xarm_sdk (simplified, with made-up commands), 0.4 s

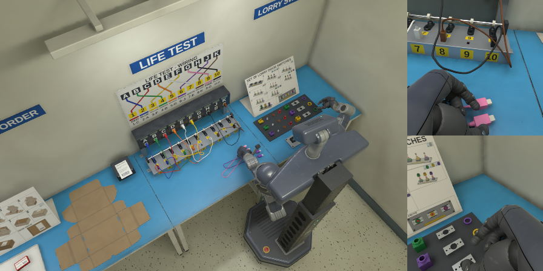R 395 -511 175, 50 41 -76, 64 -77 0, 12, tips 15 28 124, 15 66 125, 7 43 74, -10 40 66, -21 39 60. L 436 34 37, 24 -59 -77, -93 -38 0, 12, tips 15 -28 124, 15 -66 125, 6 -43 74, -10 -40 66, -21 -39 59. Base. Camera -350 762 1855, 48 -25 -84, -52 -85 -5
right.set_servo_cartesian([395.2, -510.9, 174.9, -179.9, -40.1, 39.4])
right.set_gripper_position(103)
right.move_thumb(14.7, 28.1, 124.0)
right.move_index(15.0, 66.4, 125.5)
right.move_middle(6.5, 43.2, 73.6)
right.move_ring(-9.8, 40.4, 66.1)
right.move_little(-21.1, 38.9, 59.7)
left.set_servo_cartesian([436.0, 34.0, 36.8, 179.7, -39.8, -67.7])
left.set_gripper_position(107)
left.move_thumb(15.1, -27.5, 124.1)
left.move_index(15.4, -65.9, 125.1)
left.move_middle(6.2, -43.5, 74.2)
left.move_ring(-9.6, -40.3, 65.6)
left.move_little(-21.5, -39.1, 59.4)
base.move(0.0, 0.0, 0.0)

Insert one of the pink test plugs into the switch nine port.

right.set_servo_cartesian([394.8, -510.8, 175.1, -179.9, -40.1, 39.4])
right.set_gripper_position(97)
right.move_thumb(14.0, 28.7, 123.6)
right.move_index(14.9, 66.0, 125.5)
right.move_middle(6.5, 43.3, 73.8)
right.move_ring(-9.9, 40.4, 66.1)
right.move_little(-20.8, 38.9, 59.7)
left.set_servo_cartesian([439.9, 29.8, 16.9, 179.7, -39.8, -67.9])
left.set_gripper_position(104)
left.move_thumb(15.1, -27.6, 124.1)
left.move_index(15.2, -66.2, 125.3)
left.move_middle(5.8, -43.1, 73.6)
left.move_ring(-9.6, -39.8, 64.8)
left.move_little(-21.3, -39.0, 59.3)
base.move(0.1, 0.0, 0.0)
